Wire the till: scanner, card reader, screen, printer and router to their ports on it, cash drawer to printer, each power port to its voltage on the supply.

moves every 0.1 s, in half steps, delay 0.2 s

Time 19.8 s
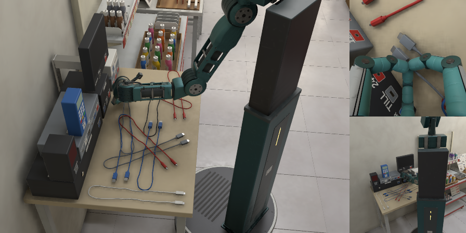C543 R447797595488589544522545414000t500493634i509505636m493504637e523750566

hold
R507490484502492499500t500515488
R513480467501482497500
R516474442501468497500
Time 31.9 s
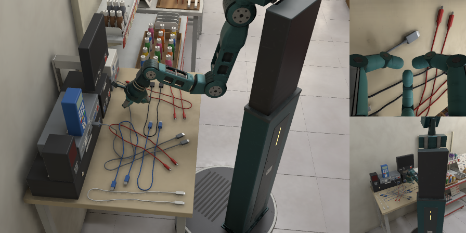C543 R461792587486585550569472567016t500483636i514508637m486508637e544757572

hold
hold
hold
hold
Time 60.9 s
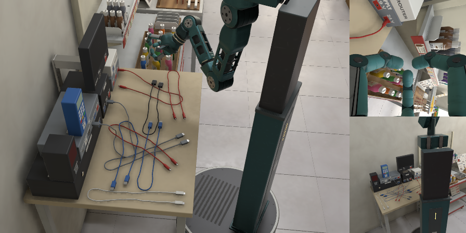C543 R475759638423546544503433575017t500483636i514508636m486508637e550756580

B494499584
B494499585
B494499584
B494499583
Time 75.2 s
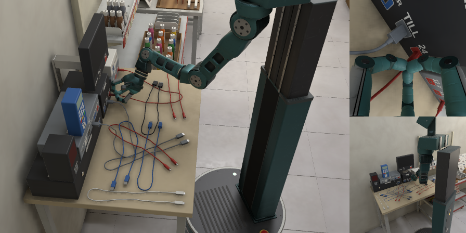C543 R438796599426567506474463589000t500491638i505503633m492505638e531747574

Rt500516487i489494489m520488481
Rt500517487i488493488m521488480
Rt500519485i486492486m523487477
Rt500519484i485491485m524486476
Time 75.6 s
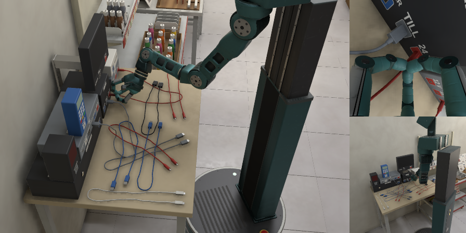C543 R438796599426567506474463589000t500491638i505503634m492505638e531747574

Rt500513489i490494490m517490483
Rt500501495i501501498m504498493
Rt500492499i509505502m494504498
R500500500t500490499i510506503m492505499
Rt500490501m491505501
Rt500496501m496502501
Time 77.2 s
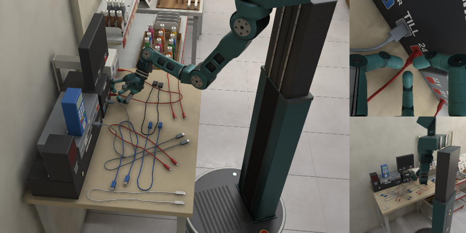C543 R439795599426567506474463589020t500482637i516509636m484509636e532748574

R532466489500506496500t500503498i497498498m504498498
R533472480502512488500t500501500i499499500m501499500
R533480470502518484500
R533484463503524480500
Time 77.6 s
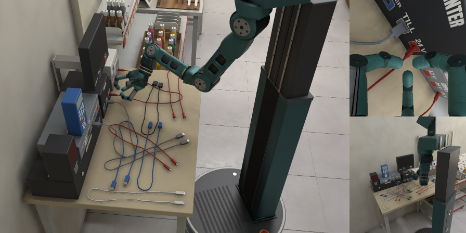C543 R445790598427567507475463589017t500483636i515508636m485509636e536750572

R536486455502532478500
R538488450502538478500
R542492444500544478500
R543494442498548479500
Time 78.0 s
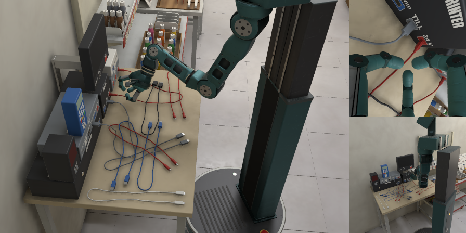C543 R452786591439576520485464592016t500483636i514508636m485508636e540753565

R543496440497552482500
R544496437498556484500
R543498435497558488500
R541500436495560493500
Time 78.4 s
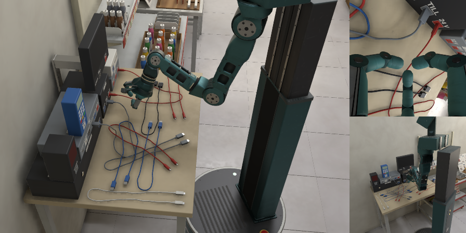C543 R461785580460584537512465593016t500483636i514508636m485508636e545755557

R539504437494562496500
R538506439493564499500
R533510444493562503500
R529514448494558507500
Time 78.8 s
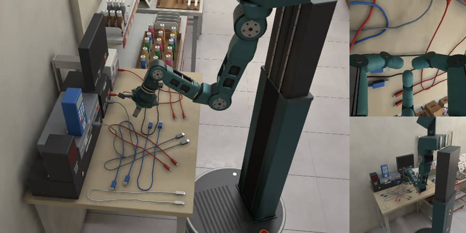C543 R470785567483587546547466581016t500483636i514508636m485508636e548756552

R522516452497552508500
R516520459499546509500
R510522466501538508500
R507522474501532508500
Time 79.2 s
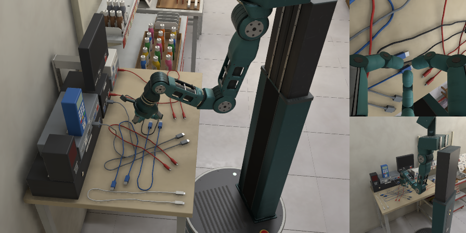C543 R477787556500588547577471556016t500483636i514508636m485508636e550757549

R504520479503524507500
R503516486505516507500
R501508491
R499502496501502502500
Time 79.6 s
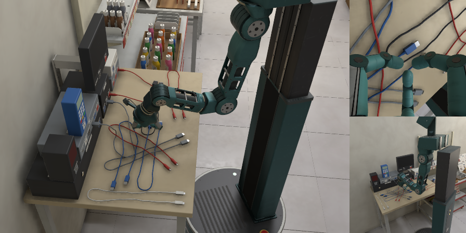C543 R478792550506588547590475536016t500483636i514508636m485508636e551757547

R500500500
hold
R500504504
R498516516499502498500
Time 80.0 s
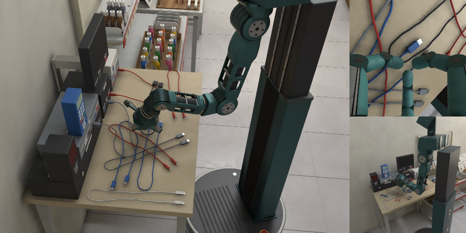C543 R478793549506587549592476532016t500483636i514508636m485508636e551757546

R499532529499504498500
R499540529500504500500
R499542520500504500500
R499538509
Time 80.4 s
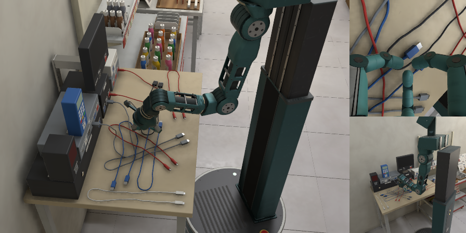C543 R478797553507587548592475531016t500483636i514508636m485508636e552757547

R499530503
R500522500
R500520500t500502501i498499501m502499501
R500520500t500504501i496498501m503498501
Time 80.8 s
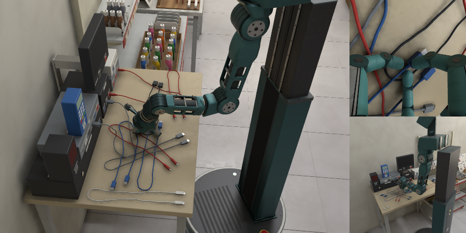C543 R478803554508587548592476529016t500484636i515508636m486508636e553757548

hold
Rt500505500m503498501
R501520502t500505500m504498501
Rt500505500m499500500
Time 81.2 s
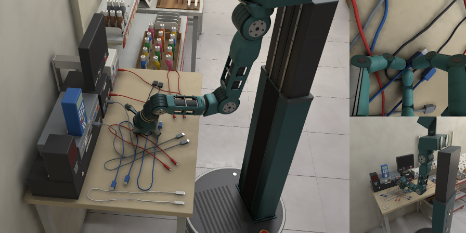C543 R478803554507587548592476530012t500488637i515509636m488507636e553757548

Rt500505500i500500501
Rt500505500
Rt500500499m500500501
Rt500503497i495497498m504498498
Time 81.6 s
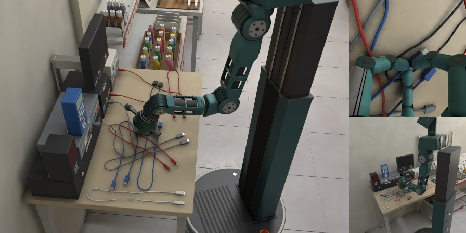C543 R478803554507587548592476530009t500493637i516509635m489507635e553757548

Ri494497498m505497498
Rt500504497i493496497m506497497
R503516501
R503514501t500505497i494496498m507496497
R501510502t500505496i494497498m507496496
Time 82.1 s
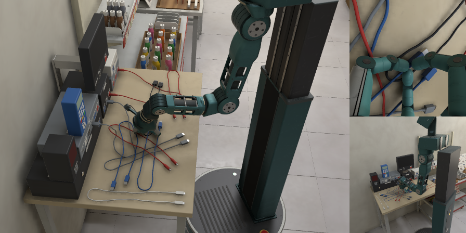C543 R478804554508588548592476530007t500493636i514508633m489506635e552757548

R501506502t500506496m508495495
R501502502t500507495i495497498
R501492502m510495494
R501482502t500508494i496497498m510494493
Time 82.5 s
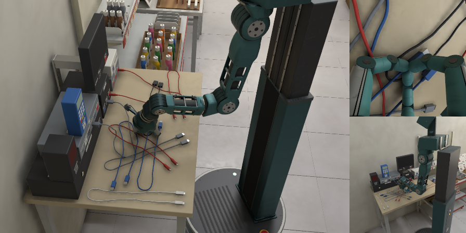C543 R478803554508588547592475530003t500493636i509505632m489506635e552757548

R501470502501500502500t500509494i495497497m511494492
R500466500t500510493i494497496m512493491
R502476499i494496496m513493491
Rt500511492i493496495m513492490
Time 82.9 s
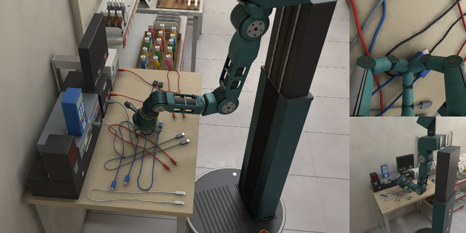C543 R478799555507588548592476530002t500494636i508505632m489506635e553757548

Ri492495494m514492489
Rt500512491m515491489
R498498501500498500500t500513490i491495493m516491488
R495492509501492497500
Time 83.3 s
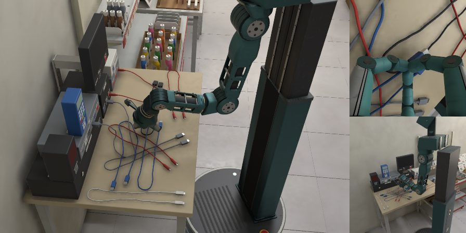C543 R478797554507587548592476530002t500494637i508505633m490506636e552757548

R491484516501482493500t500514489i489494492m517490486
R488476524501472491500t500515488i489494491m518490485
R484470530500462489500
R480468536502452488500i488493490
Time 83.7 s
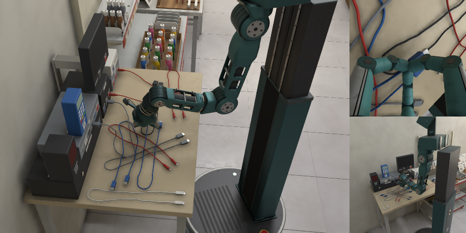C543 R477795557506587549589473537001t500494637i508504633m490506636e552757548

R474468538503444490500
R468472539503436492500t500517486i486492488m520488482
R465478538504432494500i486492486m521488481
R461486533504430494500i486492487
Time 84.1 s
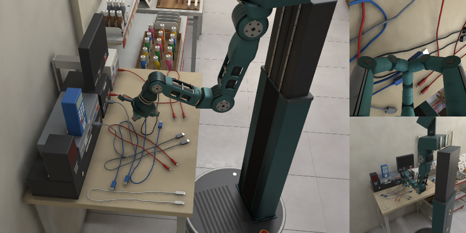C543 R472788564494586550568467565001t500494637i507504634m490506637e549756550

R458492530503428497500t500519484i485491485m522487479
R457502526502428499500i484491484
R456512524501428502500t500519483m523487478
R457520517497430503500t500520483i483490483m524486477
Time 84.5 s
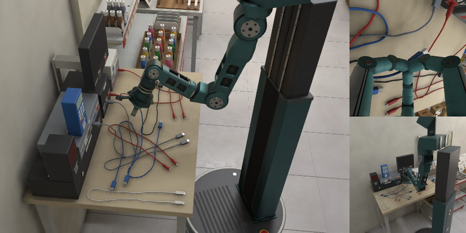C543 R464786570473586544527463589001t500494638i507504634m490506637e545755553

R460524514493434505500t500520482i483490482m524486476
R461528511492442507500t500521482i482490482
R462530509490450508500t500519484i484491484m523487479
R465530505490460506500t500516487i487493488m519489483
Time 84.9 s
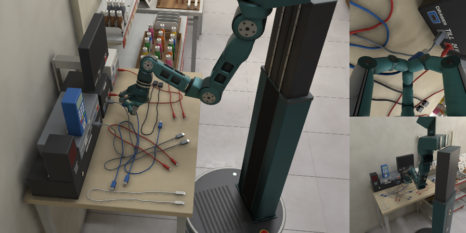C543 R455790573454586523483466593001t500494638i507504634m490506637e540754558

R467524503491470506500
R464514502495484504500m519489483
R464504502t500513490i491495492m515491488
R475500502t500512492i493496494m514492490
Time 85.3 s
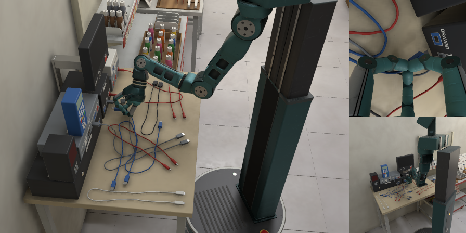C543 R447796574446584504461471587001t500494638i507504634m490506637e533751563

hold
Rt500512491
hold
R500500500501498502500
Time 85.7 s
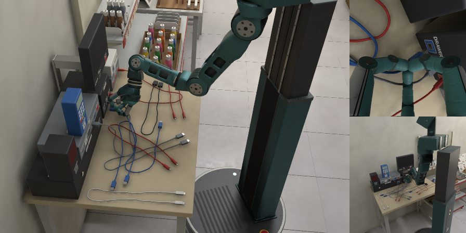C543 R443796574446584504461471587001t500494639i507504635m490506638e529749565

R497500499504490505500
R495500498506484509500
R492498497505488507500
R493500499
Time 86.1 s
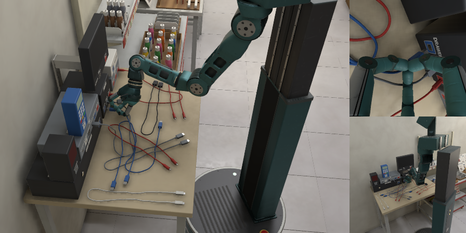C543 R442796574444583503458468585001t500494638i507504635m490506638e529749565

R494498500
R494500500
R492498501
R494500500
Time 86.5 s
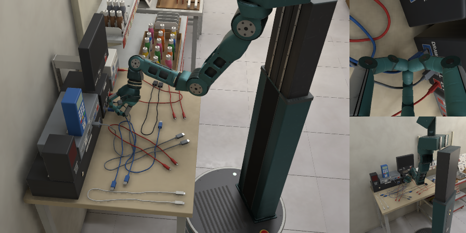C543 R441796574442581502456466583001t500494638i507504635m490506638e528748565

hold
hold
hold
R498498501499504509500
R498498501499508518500
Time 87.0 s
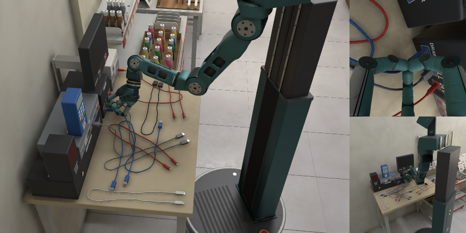C543 R440796574442581502455466583001t500494638i507504635m490506638e527748565

R500498500500510522500t500514489i490494491m517490486
R500498500500510522500t500512491i492496493m514492489
R498500501499510520500
R498500501499510520500
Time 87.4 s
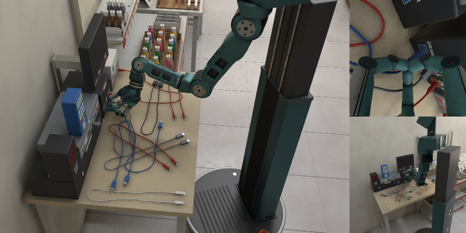C543 R440795574435576505463463585001t500494639i507504635m490506638e532750563

R494500500499508513500t500513489i491495492m515491487
R490500502t500515488i489494490m518490485
R484500502t500517486i487492487m520489482
R480498504t500519484i485491485m522487479
